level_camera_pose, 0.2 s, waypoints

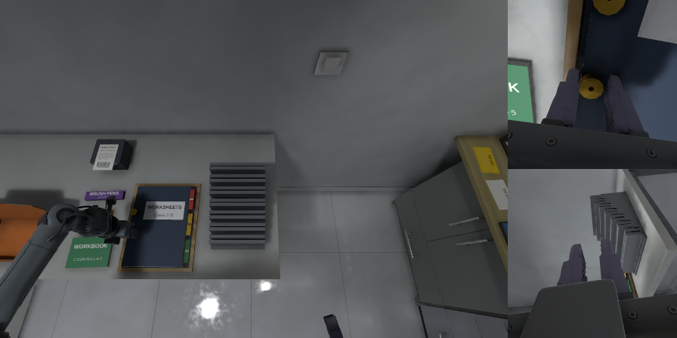R 211 771 -112, -25 3 97, 10 99 0, 20. L -448 880 139, 0 100 0, 100 0 -2, 30. Base. Head 0 66. Camera 922, 0 91 41, 100 0 0
R553693222475503597510599500020 L388720285500600500600500498030 B500500500 E500500

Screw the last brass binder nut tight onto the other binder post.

L388720285500600500591500541030
